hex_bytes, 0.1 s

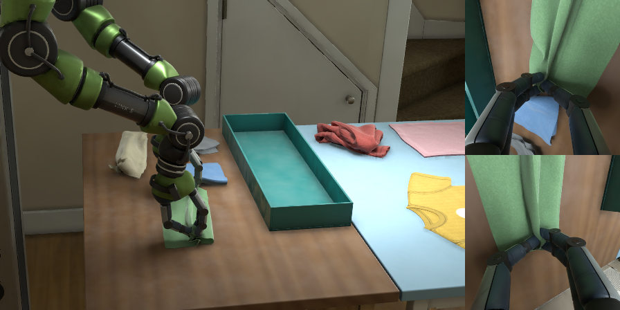R -54 759 1366, 40 91 7, 90 -41 17, 0, tips 0 -12 143, 12 1 145, -12 3 146. L -75 758 1583, 40 92 7, -90 40 -17, 0, tips 0 6 146, 12 -6 147, -12 -8 146. Base. Camera 788, 1 39 92, 100 -4 0

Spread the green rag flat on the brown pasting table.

80C8177D67C87F67FFFEE8008008008008008008008008008017EC7D48368137F8FFF800800800800800800800800800800800800
